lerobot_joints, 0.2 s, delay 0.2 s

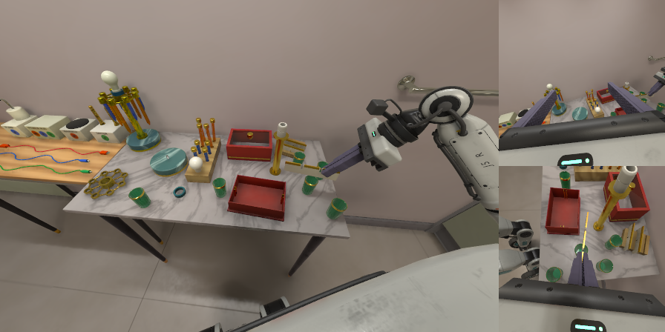R joints 2 60 21 120 -92 97 -30, 396 -343 114, 29 41 -87, 82 -57 1, 2. L joints 61 59 14 131 -86 92 25, 391 246 480, 81 -53 -25, -55 -83 -1, 128. Torso joints 267. Base. Head -17 46. Camera 147 -24 477, 67 -21 -72, -30 -96 0
{"right_j1.pos": 1.6, "right_j2.pos": 59.7, "right_j3.pos": 20.9, "right_j4.pos": 119.7, "right_j5.pos": -91.7, "right_j6.pos": 97.3, "right_j7.pos": -30.5, "right_grip.pos": 1, "left_j1.pos": 61.0, "left_j2.pos": 59.1, "left_j3.pos": 14.0, "left_j4.pos": 130.9, "left_j5.pos": -85.8, "left_j6.pos": 91.9, "left_j7.pos": 24.8, "left_grip.pos": 100, "t1.pos": 266.7, "forward.pos": 0.0, "left.pos": 0.0, "turn_left.pos": 0.0, "pan.pos": -17.2, "tilt.pos": 45.8}

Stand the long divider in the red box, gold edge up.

{"right_j1.pos": 19.7, "right_j2.pos": 57.2, "right_j3.pos": -3.5, "right_j4.pos": 127.3, "right_j5.pos": -96.2, "right_j6.pos": 94.2, "right_j7.pos": -16.5, "right_grip.pos": 0, "left_j1.pos": 61.0, "left_j2.pos": 59.1, "left_j3.pos": 14.1, "left_j4.pos": 130.9, "left_j5.pos": -85.8, "left_j6.pos": 92.0, "left_j7.pos": 24.8, "left_grip.pos": 100, "t1.pos": 266.6, "forward.pos": 0.0, "left.pos": 0.0, "turn_left.pos": 0.0, "pan.pos": -17.2, "tilt.pos": 45.8}
